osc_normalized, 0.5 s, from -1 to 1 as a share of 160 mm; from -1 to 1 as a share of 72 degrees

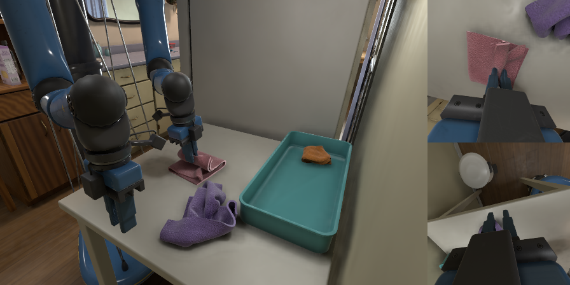R 511 -340 893, 3 -4 -100, -100 8 -4, 20. L 438 -33 854, 3 17 -98, -7 -98 -17, 8. Base. Camera 824 -530 1218, -47 76 -45, 85 53 0

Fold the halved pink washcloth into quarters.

[0.000, 0.000, 0.000, 0.000, 0.000, 0.000, 0.57, -0.007, -0.093, -0.137, 0.025, 0.007, 0.002, 0.88, 0.000, 0.000, 0.000]
